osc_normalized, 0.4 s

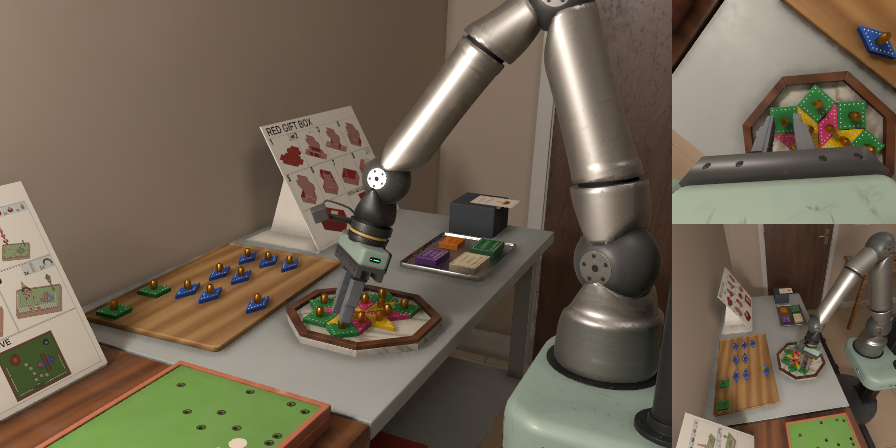R 433 87 50, 21 22 -95, 71 -71 0, 26. Camera -93 1085 526, 46 -84 -28, -88 -48 1

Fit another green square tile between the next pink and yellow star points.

[0.253, 0.008, 0.089, -0.001, -0.002, -0.168, 0.53]
